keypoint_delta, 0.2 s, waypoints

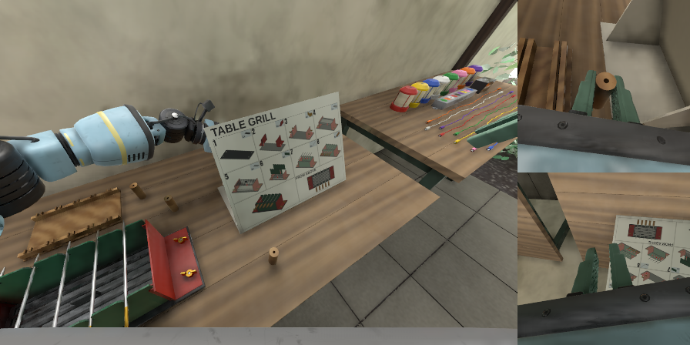R 376 167 243, -1 88 47, -76 30 -58, 16. L -61 355 471, 84 47 27, 30 1 -95, 21. Base. Head 0 47. Camera 480, 0 73 69, 100 0 0

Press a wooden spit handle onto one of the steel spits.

R500500500 L500491500494500520506500481 B500500500 E499499
